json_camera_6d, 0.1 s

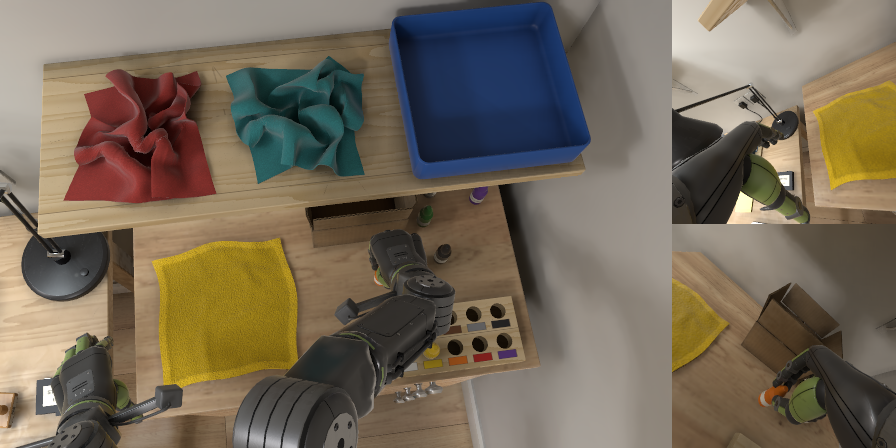R 77 74 969, -1 32 95, -21 -93 31, 9, tips 15 32 124, 24 55 126, 6 57 125, -10 41 57, -22 42 51. L -309 221 836, -1 32 95, 50 82 -27, 96, tips 15 12 123, 21 -106 124, 4 -106 125, -13 -107 122, -28 -104 102. Base. Camera 1044, 1 -32 -95
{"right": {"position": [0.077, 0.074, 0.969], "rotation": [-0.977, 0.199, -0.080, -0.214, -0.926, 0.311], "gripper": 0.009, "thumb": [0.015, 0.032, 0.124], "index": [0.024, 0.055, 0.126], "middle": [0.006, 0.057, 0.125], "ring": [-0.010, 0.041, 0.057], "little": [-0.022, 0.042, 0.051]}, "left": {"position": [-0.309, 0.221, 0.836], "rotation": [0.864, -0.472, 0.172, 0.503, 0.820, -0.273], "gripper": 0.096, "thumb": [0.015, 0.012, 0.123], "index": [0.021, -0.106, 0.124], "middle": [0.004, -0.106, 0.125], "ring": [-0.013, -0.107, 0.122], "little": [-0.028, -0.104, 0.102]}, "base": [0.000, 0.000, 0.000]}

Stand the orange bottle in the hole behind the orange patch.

{"right": {"position": [0.104, 0.089, 0.957], "rotation": [-0.977, 0.198, -0.081, -0.214, -0.925, 0.313], "gripper": 0.000, "thumb": [0.017, 0.043, 0.121], "index": [0.023, 0.047, 0.123], "middle": [0.006, 0.052, 0.123], "ring": [-0.010, 0.042, 0.057], "little": [-0.022, 0.042, 0.051]}, "left": {"position": [-0.308, 0.221, 0.836], "rotation": [0.864, -0.473, 0.172, 0.503, 0.820, -0.272], "gripper": 0.096, "thumb": [0.015, 0.012, 0.123], "index": [0.021, -0.106, 0.124], "middle": [0.004, -0.106, 0.125], "ring": [-0.013, -0.107, 0.122], "little": [-0.028, -0.104, 0.102]}, "base": [0.000, 0.000, 0.000]}
